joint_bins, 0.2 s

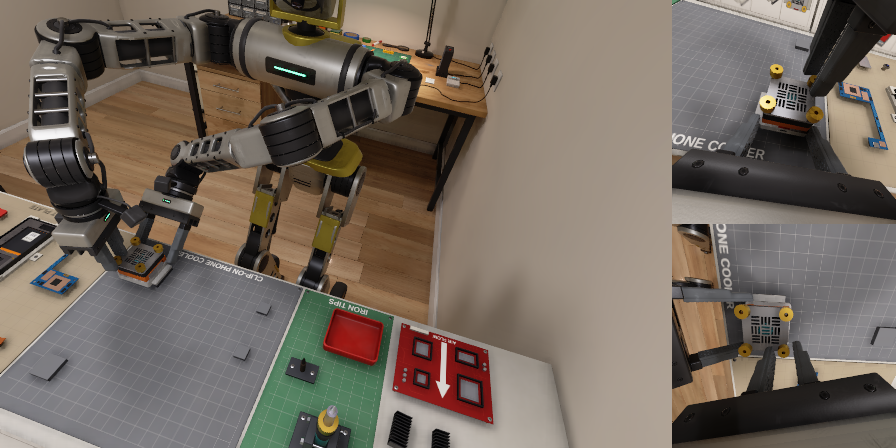R joints 94 25 -104 74 -83 79 -65, 532 -133 66, 0 0 -100, 92 38 0, 25. L joints 89 -18 -121 83 -136 83 -56, 469 -115 23, 78 9 -61, 11 -99 0, 66. Torso joints 380. Base. Camera 747 325 571, -69 -18 -70, -37 92 13

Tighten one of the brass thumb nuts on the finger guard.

126 129 132 128 125 130 43 58 128 128 128 128 128 128 128 116 128 128 128 128
